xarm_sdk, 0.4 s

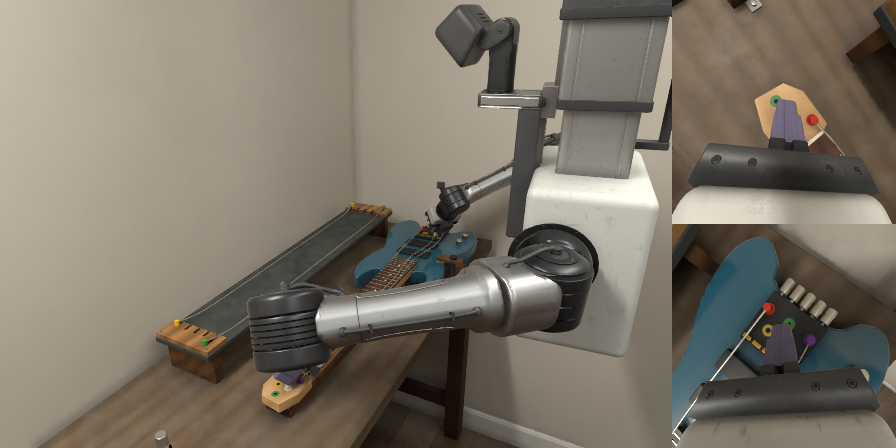R 407 -583 965, 45 -52 -73, -76 -65 0, 0. L 493 257 965, 52 42 -74, 62 -78 0, 0. Base. Camera 41 924 1619, 40 -83 -39, -91 -42 -4
right.set_servo_cartesian([407.0, -583.1, 965.2, -179.8, -43.1, -49.5])
right.set_gripper_position(0)
left.set_servo_cartesian([493.2, 257.3, 965.1, -180.0, -42.0, 38.5])
left.set_gripper_position(0)
base.move(0.0, 0.0, 0.0)

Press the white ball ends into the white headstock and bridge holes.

right.set_servo_cartesian([429.6, -586.5, 993.6, -180.2, -42.5, -49.2])
right.set_gripper_position(235)
left.set_servo_cartesian([516.7, 254.8, 994.3, -179.9, -41.8, 38.4])
left.set_gripper_position(235)
base.move(0.0, 0.3, 0.0)
